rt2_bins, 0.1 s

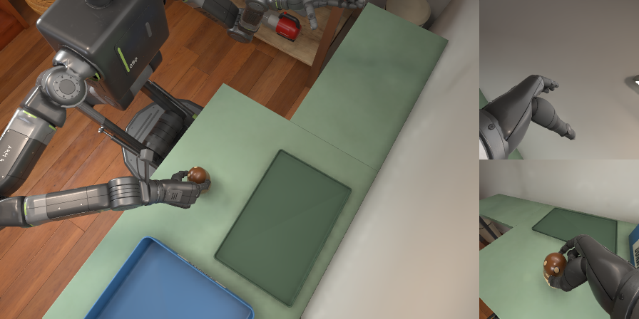R 394 -224 101, -7 60 -80, 99 12 0, 33, tips 14 14 124, 15 78 125, 6 45 63, -10 43 56, -22 42 51. L 543 209 409, 79 -59 17, -53 -80 -29, 96, tips 15 12 123, 21 -106 124, 4 -106 125, -13 -107 122, -28 -104 102. Base. Camera 620 -380 986, -16 28 -95, 87 49 0

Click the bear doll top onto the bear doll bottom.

0 128 127 126 128 128 128 208 128 128 128 128 128 128 128 128 128 128 128 128 128 128 128 128 128 128 128 128 128 0 128 128 128 128 128 128 128 128 128 128 128 128 128 128 128 128 128 128
